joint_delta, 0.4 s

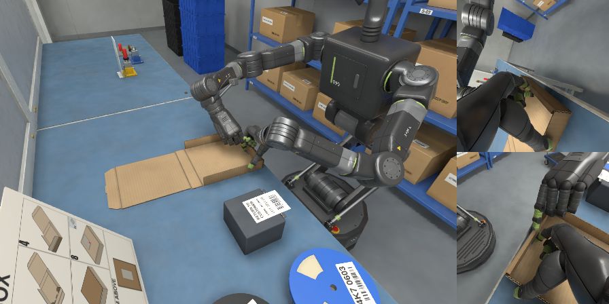R joints 91 9 -76 43 -71 95 127, 557 -41 824, -34 -19 -92, -11 98 -16, 66, tips 16 -10 123, 16 99 125, 6 43 74, -10 40 66, -21 39 59. L joints 67 25 -41 80 95 -85 -86, 562 66 842, 30 -31 -90, 50 86 -13, 72, tips 15 14 121, 15 -103 125, 6 -43 74, -10 -40 66, -22 -39 59. Torso joints 179. Base. Camera 949 630 1386, -37 -69 -62, -89 46 2

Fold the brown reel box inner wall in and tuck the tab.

R499497496498497504498485t500502501i501492502m500500499r500500500l500500500 L511492494485492497496484t497495501i501513503m500500500r500500500l500500500 B500500500
